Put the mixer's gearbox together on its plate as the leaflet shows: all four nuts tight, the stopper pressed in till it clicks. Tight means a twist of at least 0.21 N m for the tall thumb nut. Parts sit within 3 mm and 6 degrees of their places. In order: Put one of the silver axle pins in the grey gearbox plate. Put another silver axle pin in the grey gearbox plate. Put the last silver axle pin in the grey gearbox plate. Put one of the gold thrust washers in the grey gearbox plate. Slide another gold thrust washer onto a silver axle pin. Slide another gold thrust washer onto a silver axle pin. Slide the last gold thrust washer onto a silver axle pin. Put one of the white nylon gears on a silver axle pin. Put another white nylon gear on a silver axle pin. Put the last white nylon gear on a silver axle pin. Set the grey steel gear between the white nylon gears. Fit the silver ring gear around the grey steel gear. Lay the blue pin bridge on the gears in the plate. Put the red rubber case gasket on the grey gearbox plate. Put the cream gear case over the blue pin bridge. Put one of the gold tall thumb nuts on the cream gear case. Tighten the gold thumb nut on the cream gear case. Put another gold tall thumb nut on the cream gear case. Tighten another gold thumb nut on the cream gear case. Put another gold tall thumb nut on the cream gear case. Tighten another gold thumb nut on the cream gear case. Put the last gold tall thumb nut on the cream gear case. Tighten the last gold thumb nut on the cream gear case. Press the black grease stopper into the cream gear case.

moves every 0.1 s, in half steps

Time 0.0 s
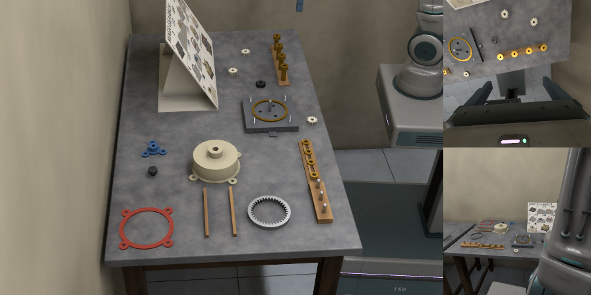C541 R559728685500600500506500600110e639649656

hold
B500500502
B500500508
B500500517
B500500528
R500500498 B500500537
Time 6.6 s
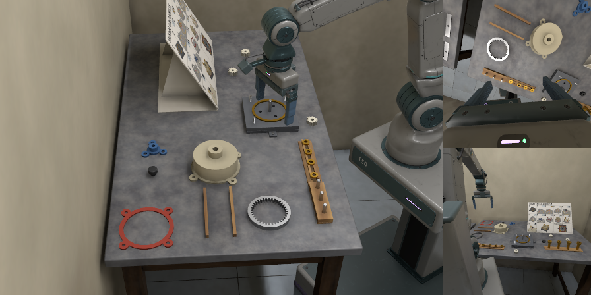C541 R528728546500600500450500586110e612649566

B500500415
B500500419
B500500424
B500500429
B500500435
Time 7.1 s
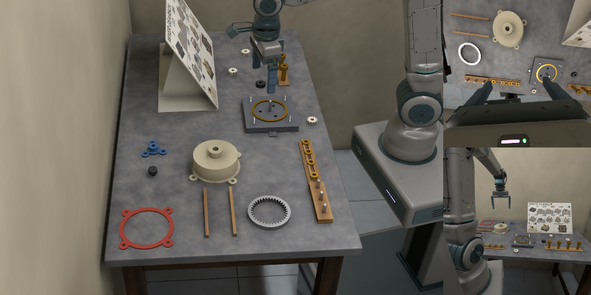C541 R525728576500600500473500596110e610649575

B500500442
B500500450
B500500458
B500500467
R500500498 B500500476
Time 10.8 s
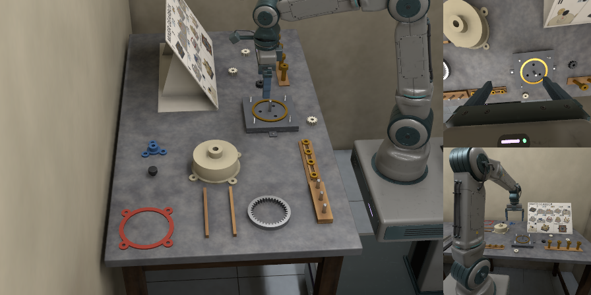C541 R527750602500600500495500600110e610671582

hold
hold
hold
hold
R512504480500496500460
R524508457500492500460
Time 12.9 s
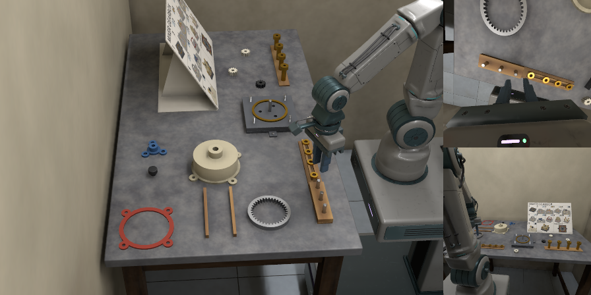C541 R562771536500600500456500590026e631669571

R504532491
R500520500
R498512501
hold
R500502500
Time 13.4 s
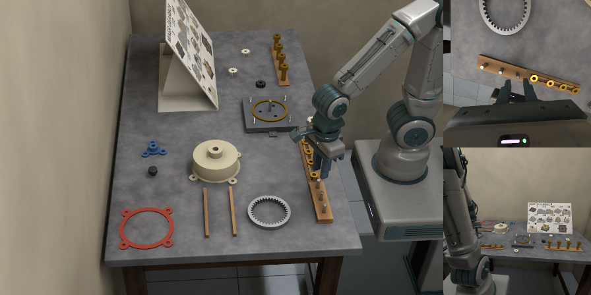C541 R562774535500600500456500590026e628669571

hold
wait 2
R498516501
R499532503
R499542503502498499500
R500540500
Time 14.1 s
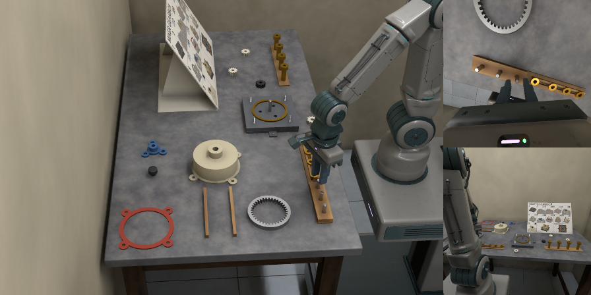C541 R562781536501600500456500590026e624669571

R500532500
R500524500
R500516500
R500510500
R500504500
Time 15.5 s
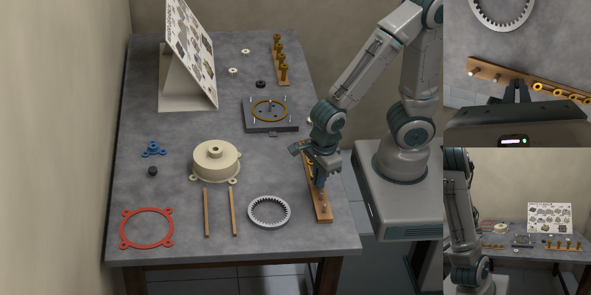C541 R562786536500600500455500590009e619670571

R500476500
R499452503
R495442519500506500500
R489450541502512499500
R479460572502520499500
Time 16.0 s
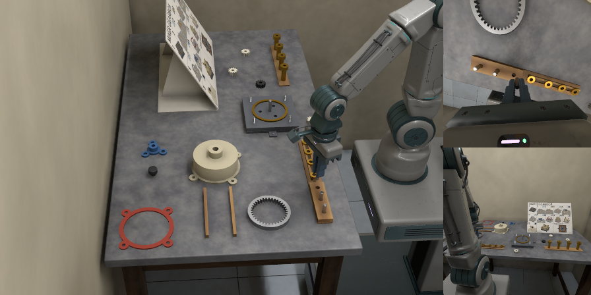C541 R561777538500600500458500591009e627669572

R472468596500526500500
R468478610500530500500
R466484615500532500500
R466490615503532501500
R467492617503532501500
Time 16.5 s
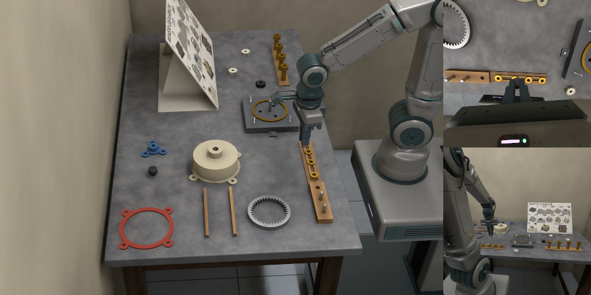C541 R553770566500600499483501599009e630669573

R466492615502532499500
R466492615500532500500
R465494616500532500500
R466498615503532501500
R468506614503532501500
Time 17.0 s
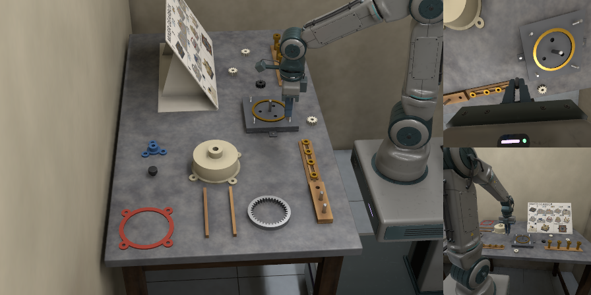C541 R544769595500600500511500599009e620670578

R469514607503530501500
R477526582500524500500
R485534550500514500500
R494536522
R497534506501502502500
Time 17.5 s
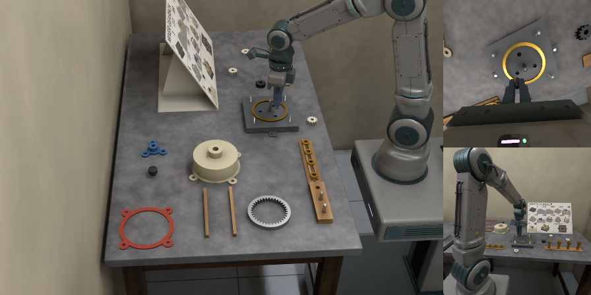C541 R539775613500600500528500596009e609672584

R500526500
R500516500
hold
hold
hold
hold
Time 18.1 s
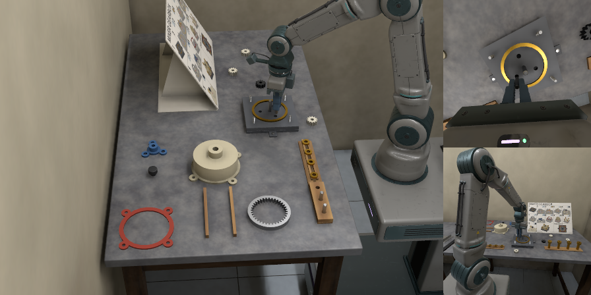C541 R539779613500600500528500596009e607672585

hold
R499502498
R499508498
R500512500
R498512501
R498512501
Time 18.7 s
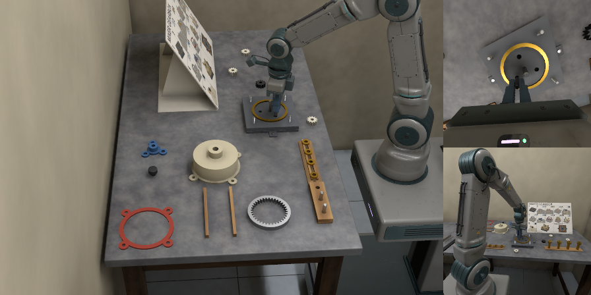C541 R538781613500600500528500596009e606673586

R500512500
R500512500
R500510500
R500512500
R500512500
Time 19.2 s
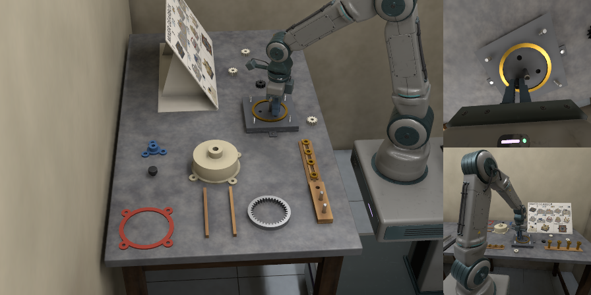C541 R538784613500600500528500596009e604673586

hold
R500502500
hold
hold
R500500500500500500518
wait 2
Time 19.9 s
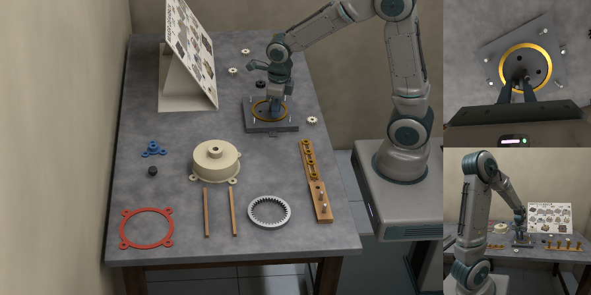C541 R538785613500600500529500596027e604673587

hold
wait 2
R500476500
R500452500
R501434497
R505436488499496498500
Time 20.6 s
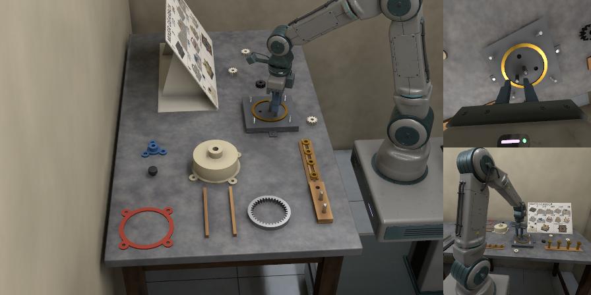C541 R539777613500600500528500596027e608672585

R510444460499488498500
R517458428500480500500
R525472403500472500500
R530482391500468500500
R530490387499464498500
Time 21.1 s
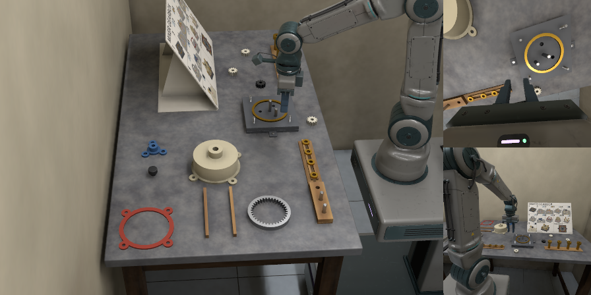C541 R543767595500600500510500599027e621670578

R530496382500464500500
R528500383500464500500
R531500384500466500500
R531500384499466498500
R529498385499466498500
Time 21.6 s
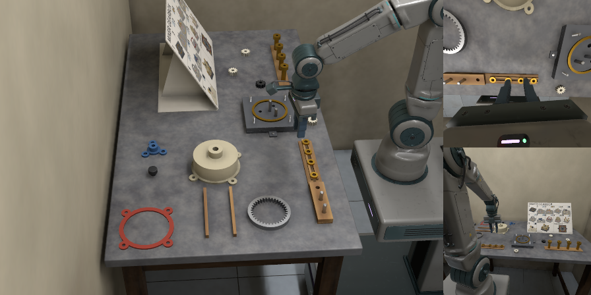C541 R551766565500600501480499598027e630669573

R529500385499464498500e511502487
R529500385497464499500
R531506384498466501500
R529512385498466501500
R525524398499470498500
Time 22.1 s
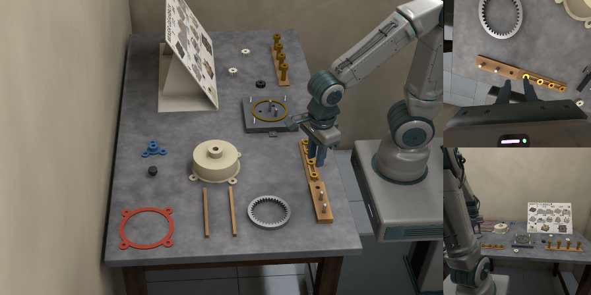C541 R559767536500600501451499587027e630670571

R520530417499476498500
R511534450497486499500
R506532478498494501500
R500524496
R499514498
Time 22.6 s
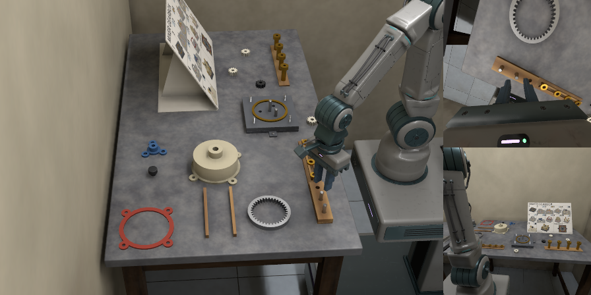C541 R562775525500600500441500581027e621670570

R500506500
hold
hold
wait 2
R503514501
R503528501500498500500
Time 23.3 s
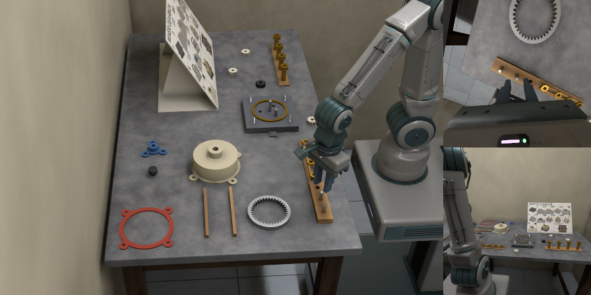C541 R562776525500600500441500581027e621670570

R502538499
R500536500
R500528500
R500520500
R500512500
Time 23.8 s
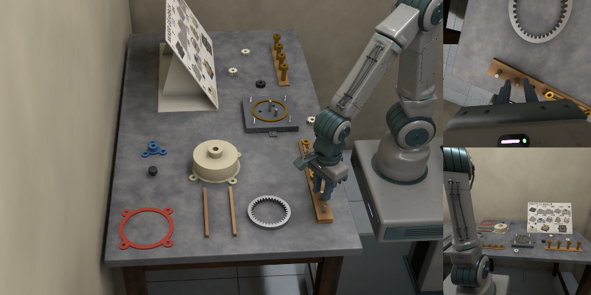C541 R563784525500600500440500580027e615671570

R500508500
R501504502
hold
R500500500
hold
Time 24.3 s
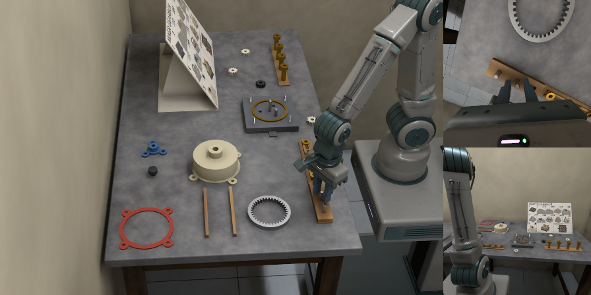C541 R563786525500600500441500580027e614671570

hold
R500500500500500500474
hold
hold
hold
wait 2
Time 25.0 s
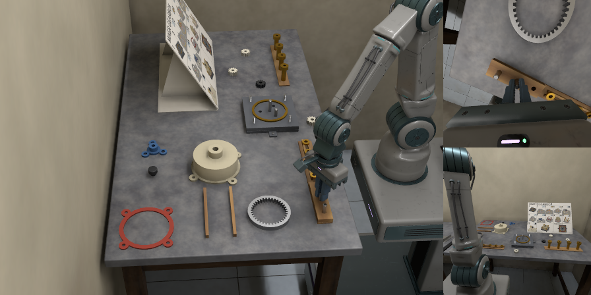C541 R563786525500600500441500580009e614671569

R501476502
R500452504500502500500
R495442519500506500500
R485450538500510500500
R472460569500518500500
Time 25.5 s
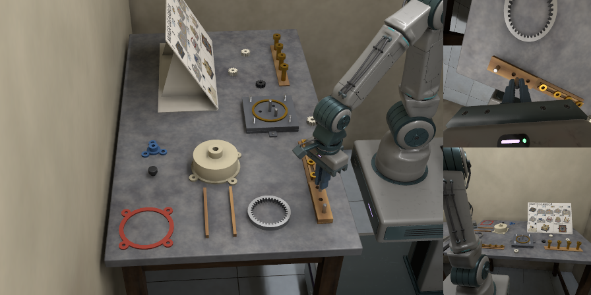C541 R561776528500600500443500582009e622670571

R465466593500526500500
R460476608500530500500
R459486610502532499500
R457492611502532499500
R458494613502532499500
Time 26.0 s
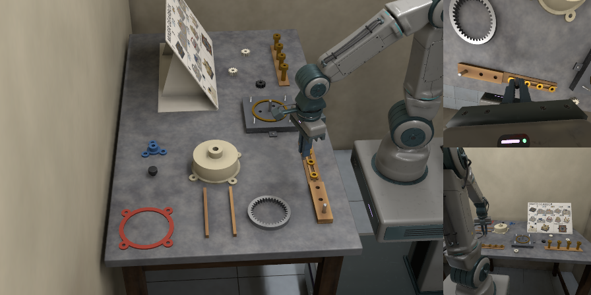C541 R551770554500600500466500594009e626670573

R460494612500532500500
R460492612501530502500
R457492611501530502500
R457494611502532499500
R459494610502532499500
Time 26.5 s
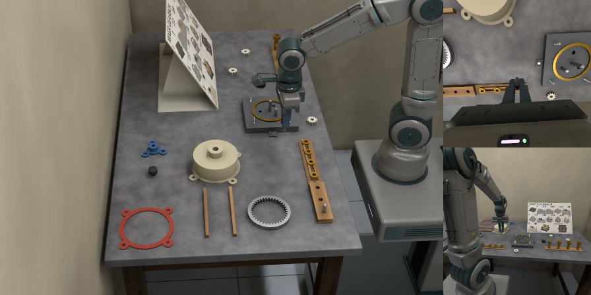C541 R542769579500600499490501599009e619670577

R460494612500532500500
R460496612501530502500
R459504610501530502500
R461514605502530499500
R466524595500528500500
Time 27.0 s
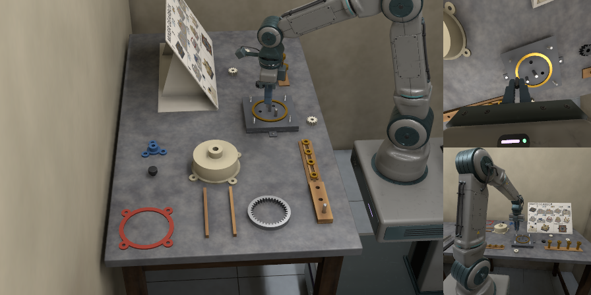C541 R530769610501600499520500598009e606673585

R476536567501518502500
R487544535501510502500
R494540510
R498534501
R500524500
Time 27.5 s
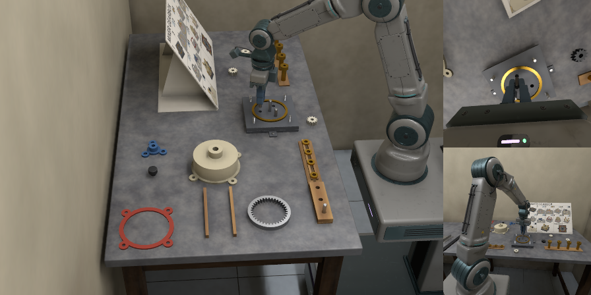C541 R527778619500600500529500596009e598676590

R500516500
R500506500
hold
hold
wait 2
R500502500
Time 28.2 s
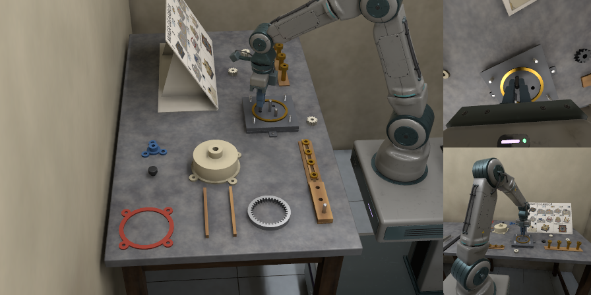C541 R527780619500600500529500596009e597676591

R499504498
R499508498e500500509
R500510500
R501512502
R502512499
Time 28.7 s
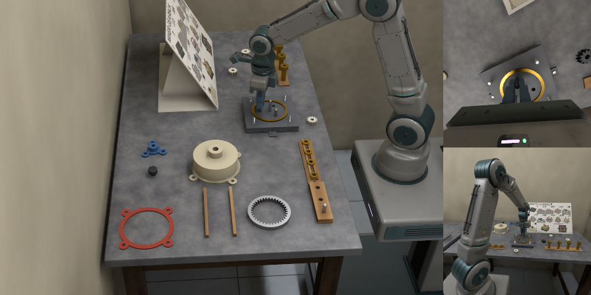C541 R527782619500600500529500596009e596677592

R502512499
R500512500
R500510500
hold
hold
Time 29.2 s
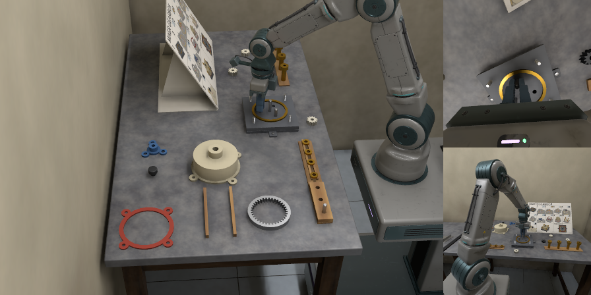C541 R527785619500600500529500596009e595677593

R500500500500500500517
hold
R500500500
hold
hold
R500500500
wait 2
R500478500
R500454500
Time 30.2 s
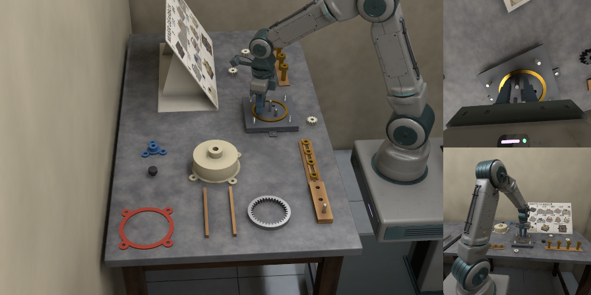C541 R527785619500600500529500596026e596677592

R501434497
R504432491500498500500
R513442465500490500500
R521454435500484500500
R529468410500478500500
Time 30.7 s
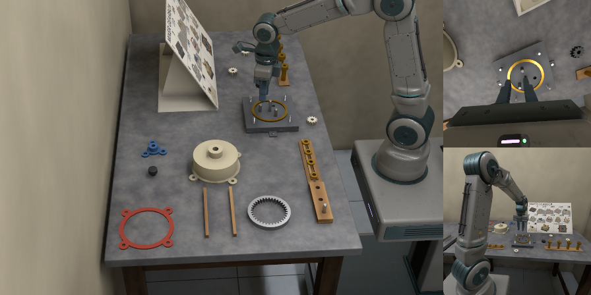C541 R528770614500600500524500597026e605673587

R535480395500474500500
R539490391499472498500
R538494389499472498500
R536498390500472500500
R535498388500472500500
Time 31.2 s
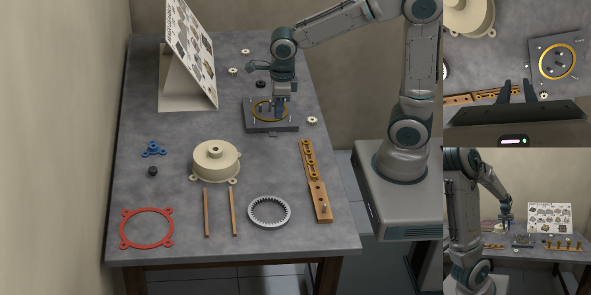C541 R538766585500600500499500600026e618670577

R537500387499472498500
R536500390499472498500
R538500389500472500500
R538498389500472500500
R537498387499472498500
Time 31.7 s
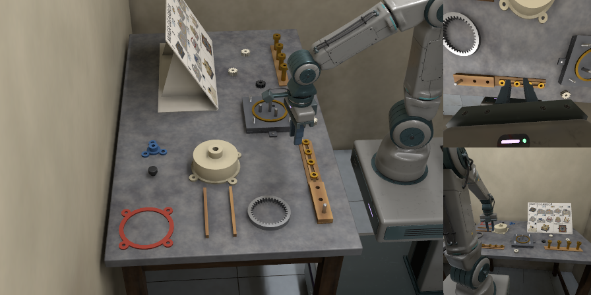C541 R548766557500600501475499597026e626669573

R536498390497472499500
R536500390498472501500
R536502390500472500500
R535508388499472498500
R536514392499474498500
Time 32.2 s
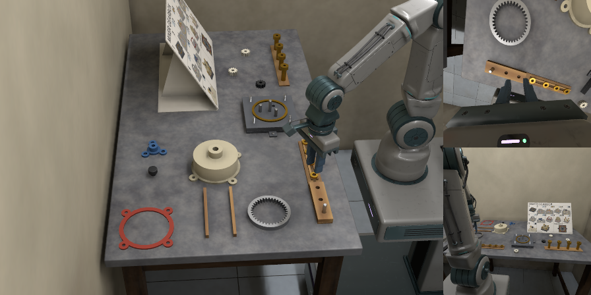C541 R557766532500600501454499589026e625670571

R532526406498478501500
R525534426498482501500
R515536457499488498500
R506532483
R501522497
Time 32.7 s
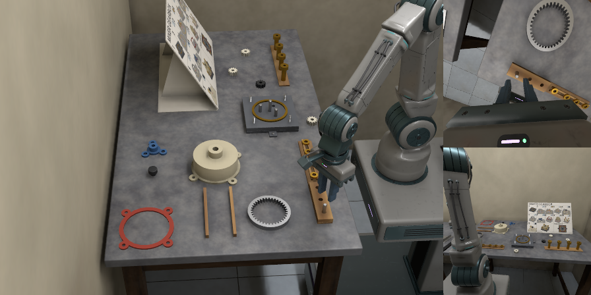C541 R563774513501600501441500581026e615671568

R500514500498500501500
hold
hold
hold
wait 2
R500516500
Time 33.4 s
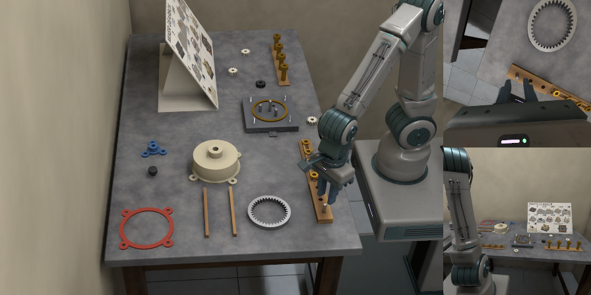C541 R563775513500600500441500581026e615671568

R499530498
R500538500
R500534500
R500528500
R498522501
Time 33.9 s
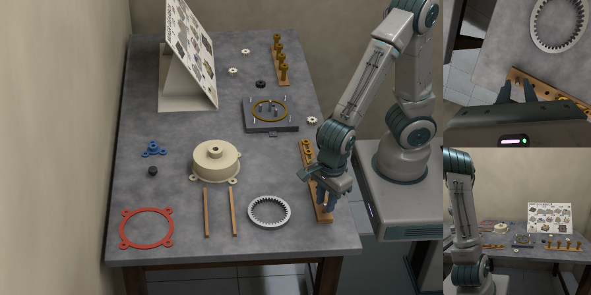C541 R563783513500600500441500581026e609672567

R500514500
R501508502
R500504500
hold
hold
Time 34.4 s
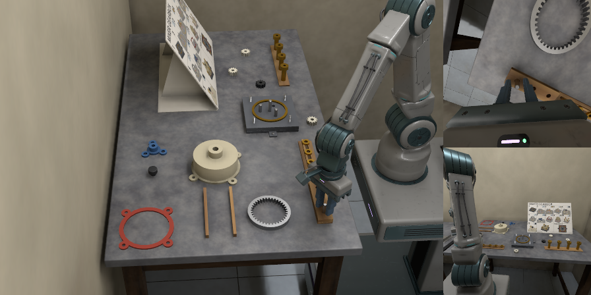C541 R563785513500600500441500581026e607672567

hold
R500500500500500500474
hold
hold
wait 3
R500476500
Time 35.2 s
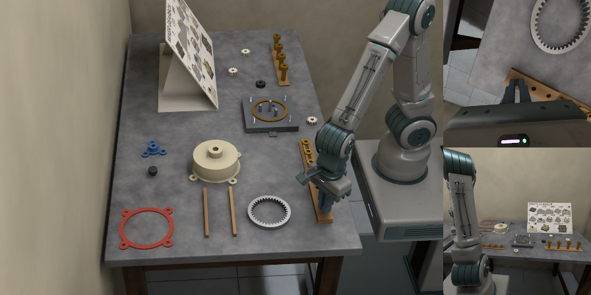C541 R563785513500600500441500581009e607672567

R499454503
R496442518500502500500
R492446539500504500500
R486454568500506500500
R480462591500510500500
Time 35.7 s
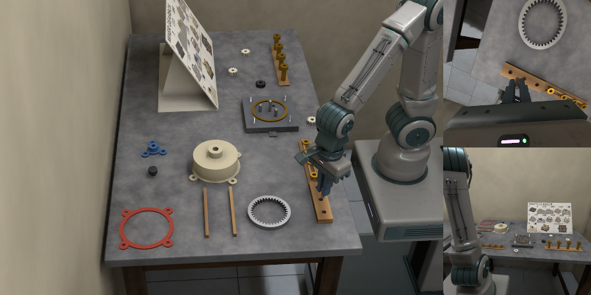C541 R561773520500600500443500582009e619670570

R478474607502512499500
R475482611502512499500
R476490612502510499500
R476492612500510500500
R476494612501512502500
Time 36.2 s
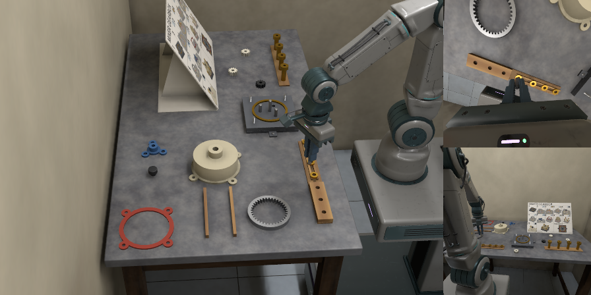C541 R555769548500600499451501587009e629669572

R475492611503512501500
R474492613503512501500
R474494613502512499500
R476494612500512500500
R475494611500512500500
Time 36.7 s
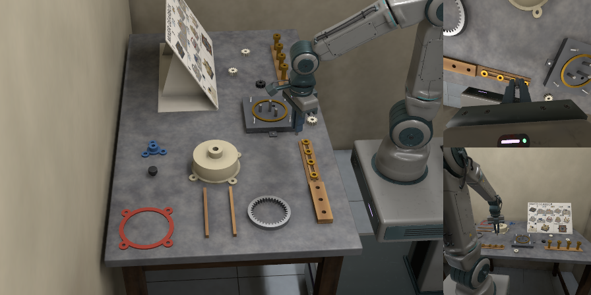C541 R549767576500600499460501592009e628669574

R475492611500510500500
R475492611502510499500
R476494612503512501500
R476496612503512501500
R475502611500512500500
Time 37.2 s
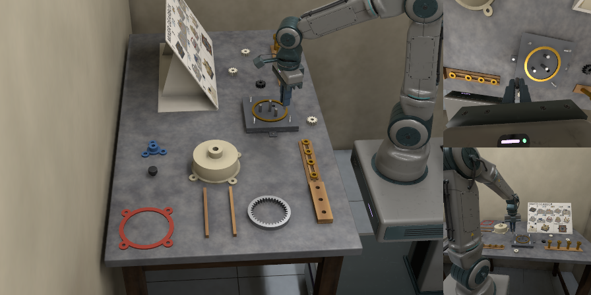C541 R543765604500600500469500595009e619670580

R476510608500510500500
R478522595501510502500
R484534578503508501500
R490546547e466512533
R495552519
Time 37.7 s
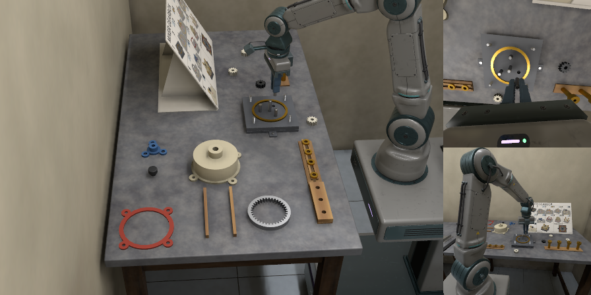C541 R538771625500600500476500597009e606673588

R499546503
R501534497
R500522500
R500512500
R500506500
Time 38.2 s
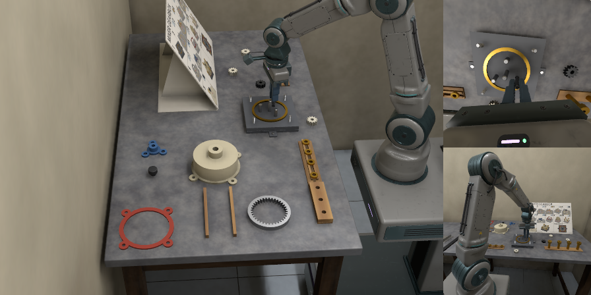C541 R537780626500600500477500597009e603674591

hold
hold
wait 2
R500500500
R498504501498500501500
R498508501
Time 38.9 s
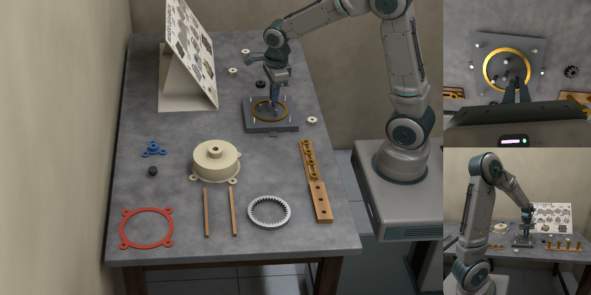C541 R537781626500600500476500597009e603674591

R501510502
R500512500
R500512500
R500512500
R500512500
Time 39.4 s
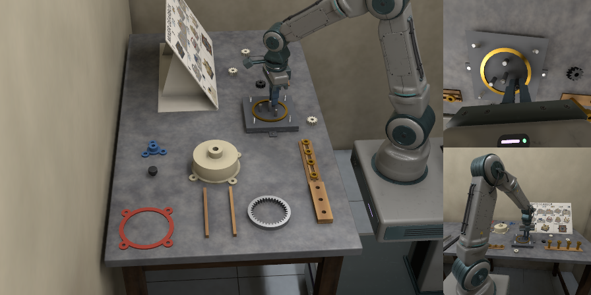C541 R537784626500600499476501597009e601675592

R500510500
hold
R500500500
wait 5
R500500500500500500522
hold
hold
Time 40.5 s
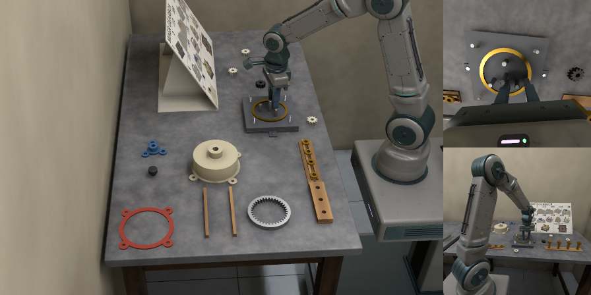C541 R537785626500600499477500597030e601675592

hold
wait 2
R500478500
R500456500
R502440499500502500500
R503442494
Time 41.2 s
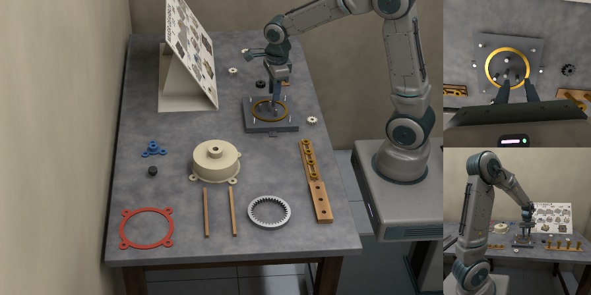C541 R538776626500600500477500597031e604674590

R512454473500506500500
R523470448500510500500
R536486422500514500500
R543496409500518500500
R548506402500520500500
